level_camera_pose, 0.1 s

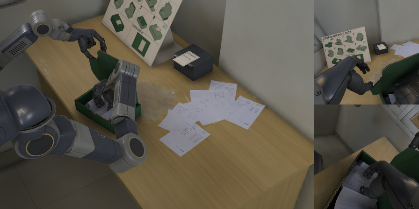R -188 1041 1144, 1 100 -1, -75 1 66, 30, tips 15 24 125, 24 69 125, 7 69 125, -10 40 66, -21 39 60. L -216 902 1273, 43 89 -15, -63 17 -76, 32, tips 15 -25 124, 24 -71 125, 6 -71 125, -10 -40 66, -21 -39 59. Base. Camera 1060, 0 67 74, 100 0 0
R453760536501600499425501566030t500500500i500500500m500500500r500500500l500500500 L446726568543589485437517424032t500500500i500500500m500500500r500500500l500500500 B500500500

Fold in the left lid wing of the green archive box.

R453762536501600499425502566030t499502499i501502501m500502501r499500500 L444726564542589485437517424034t500503500i500501500m500501500l500500499
